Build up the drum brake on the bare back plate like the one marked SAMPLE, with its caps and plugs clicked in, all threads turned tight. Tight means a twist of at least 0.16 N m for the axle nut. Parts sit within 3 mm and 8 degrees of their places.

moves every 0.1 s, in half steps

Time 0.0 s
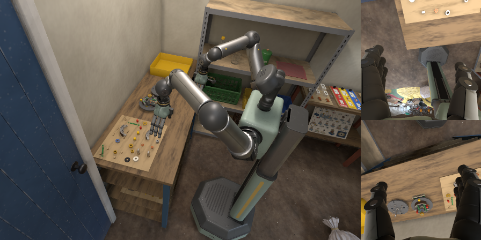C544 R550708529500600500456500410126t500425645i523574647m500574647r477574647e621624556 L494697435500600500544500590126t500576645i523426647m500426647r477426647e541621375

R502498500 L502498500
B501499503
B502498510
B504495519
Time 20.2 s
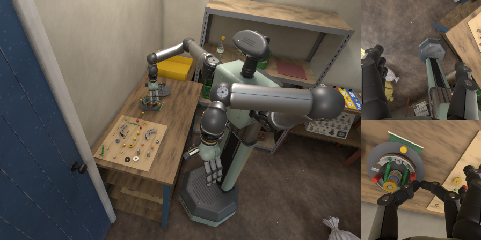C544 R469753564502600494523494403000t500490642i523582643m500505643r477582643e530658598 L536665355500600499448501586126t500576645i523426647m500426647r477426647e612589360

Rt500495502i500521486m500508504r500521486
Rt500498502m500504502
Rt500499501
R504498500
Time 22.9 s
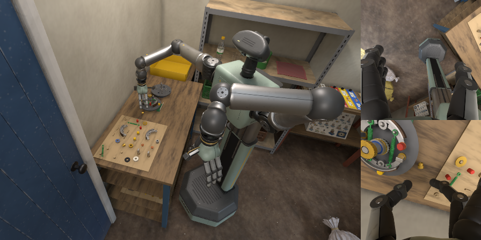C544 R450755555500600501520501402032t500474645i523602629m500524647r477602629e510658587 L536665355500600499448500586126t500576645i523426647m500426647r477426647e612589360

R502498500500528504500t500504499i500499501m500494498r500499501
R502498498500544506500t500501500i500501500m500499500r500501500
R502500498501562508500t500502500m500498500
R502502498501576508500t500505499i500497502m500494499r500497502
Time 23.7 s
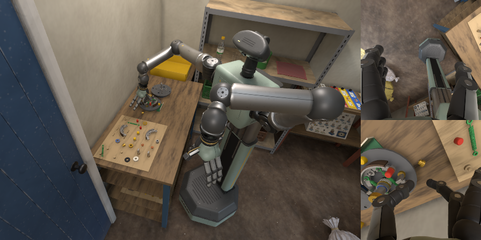C544 R449762554492599511425501434022t500478645i523597634m500519646r477597634e510659586 L536665355500600499448500586126t500576645i523426647m500426647r477426647e612589361

R498558496508586505500
R500560498508580505500t500499500i500502498r500502498
R500554498508568503500
R502542498506554502500i500504497r500504497
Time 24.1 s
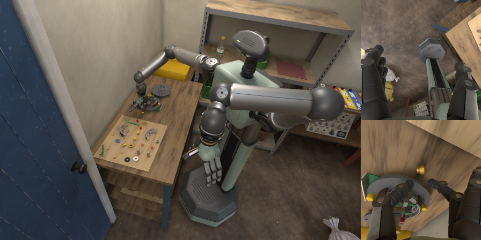C544 R449774554497598520402501479026t500477645i523595635m500521647r477595635e500663578 L536665355500600499448501586126t500576645i523426647m500426647r477426647e612589361

R502524498504536502500
R502510500502518502500
R502502500i500504496r500504496
R502500500500502500500i500504496r500504496
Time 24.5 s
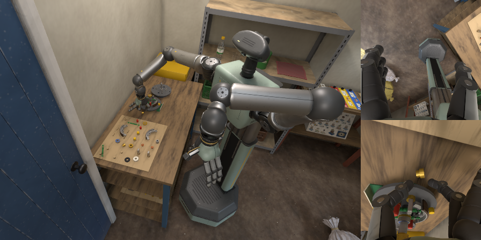C544 R449778554499597522400500497026t500477645i523599632m500521647r477599632e497666575 L536665355500600499448500586126t500576645i523426647m500426647r477426647e612589360

hold
hold
hold
R504504498
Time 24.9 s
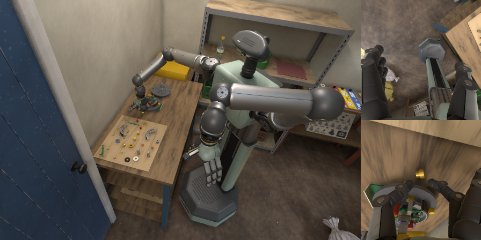C544 R448778554500597522400500497026t500477645i523599633m500521647r477599633e497666574 L536665355500600500448500586126t500576645i523426647m500426647r477426647e612589361

R504510498
R504518498500502502500e489500489
R502522500e489504487
R500518500500500500500
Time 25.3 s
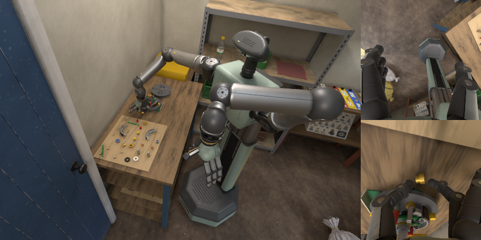C544 R448782554499597523400500498026t500477645i523599633m500521647r477599633e496666573 L536665355500600499448501586126t500576645i523426647m500426647r477426647e612589361

R504516500
R504512498
R504506500
hold
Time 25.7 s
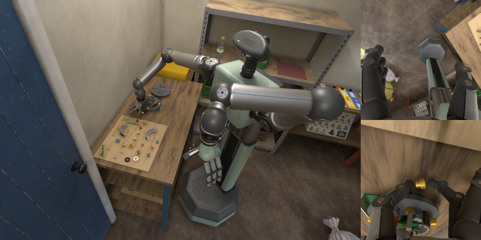C544 R449785554500597523400500498026t500477645i523599633m500521647r477599633e495668572 L536665355500600499448500586126t500576645i523426647m500426647r477426647e612589360

R502498500
Rt500503500m500496500
Rt500507500m500495500
Rt500510500m500495500
Rt500505500m500495500
